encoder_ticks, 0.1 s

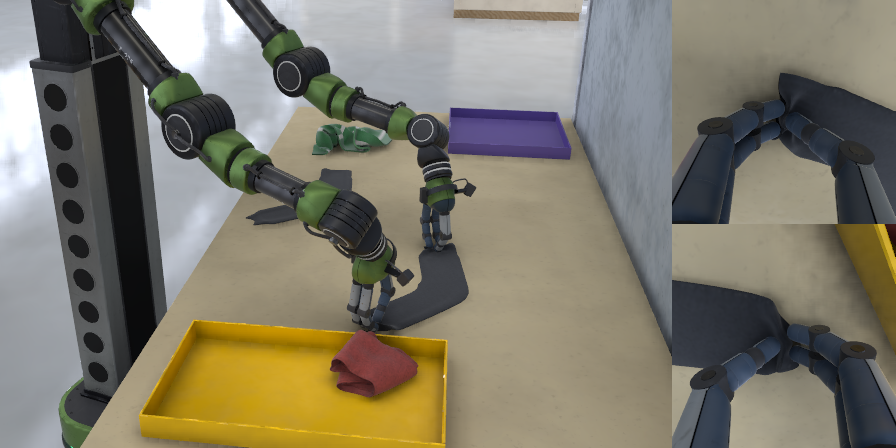R joints 14 43 38 41 -81 86, 702 -303 817, 1 0 -100, -30 -95 0, 7, tips 0 -12 145, 12 12 146, -12 12 147. L joints -13 41 41 30 -52 130, 725 32 817, 1 0 -100, 64 -77 1, 2, tips 0 10 145, 12 -8 146, -12 -10 147. Torso joints 638. Base. Camera 1097 -1425 1571, -35 83 -43, 92 38 0
2208,2537,2482,2511,1130,3030,7,0,-12,145,12,12,146,-12,12,147,1904,2519,2516,2387,1452,3526,2,0,10,145,12,-8,146,-12,-10,147,638,0,0,2048

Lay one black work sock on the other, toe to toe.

2202,2539,2474,2510,1137,3032,1,0,-9,146,12,8,146,-12,7,147,1902,2534,2485,2390,1465,3520,0,0,7,146,12,-4,146,-12,-5,147,638,0,0,2048
